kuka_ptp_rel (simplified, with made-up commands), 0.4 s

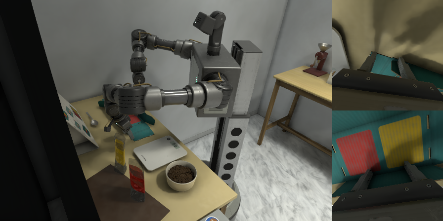R joints 99 18 -111 118 -65 -12 -22, 473 -96 16, 20 11 -97, 49 -87 0, 90. L joints 99 24 -112 96 -65 25 22, 478 150 21, -28 -18 -94, 62 -78 -4, 60. Torso joints 640. Base. Camera 340 1149 808, -5 -84 -54, -100 4 3

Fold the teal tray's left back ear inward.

R: PTP_REL {A1 0.02, A2 -0.03, A3 0.01, A4 0.02, A5 -0.02, A6 0.00, A7 0.06}
L: PTP_REL {A1 0.77, A2 -2.15, A3 1.73, A4 9.47, A5 -0.68, A6 -10.02, A7 10.61}
